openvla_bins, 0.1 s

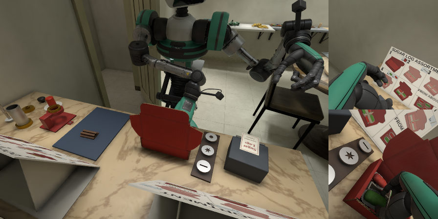R 68 84 645, -24 71 66, -32 58 -75, 12, tips 15 28 124, 15 66 125, 7 45 66, -10 42 58, -22 41 53. L 340 -75 426, -68 73 5, -50 -52 69, 34, tips 15 -22 124, 24 -71 126, 6 -71 125, -10 -40 66, -21 -39 60. Base. Camera 512, 0 -80 -61

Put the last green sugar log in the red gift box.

128 129 129 128 128 128 0 128 127 128 128 129 128 128 128 128 128 128 129 128 128 129 128 128 128 128 128 128 92 128 128 128 128 128 128 128 128 128 128 128 128 128 128 128 128 128 128
